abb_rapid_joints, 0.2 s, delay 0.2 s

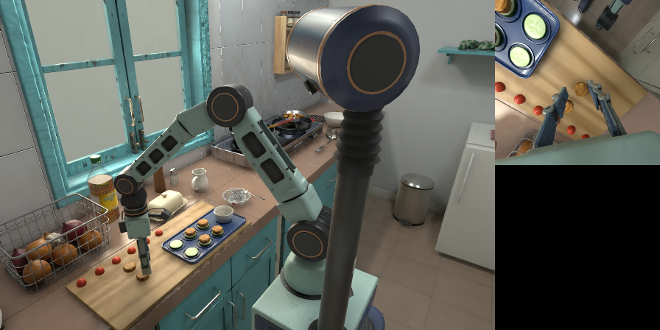R joints -9 32 14 103 -10 47 -25, 489 167 67, -1 -1 -100, -80 60 0, 49. Torso joints 319. Base. Camera -209 618 750, 52 -74 -42, -82 -58 0
MoveAbsJ [-9.2,31.6,14.0,102.8,-10.4,47.4,-24.7], vmax, fine, tool0;
g_MoveTo 48.7;
Set_torso [318.7];
Set_base [0.0,0.0,0.0];

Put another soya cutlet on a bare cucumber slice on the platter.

MoveAbsJ [-10.6,32.4,14.1,101.7,-10.5,47.3,-23.4], vmax, fine, tool0;
Set_base [0.0,-0.1,0.0];
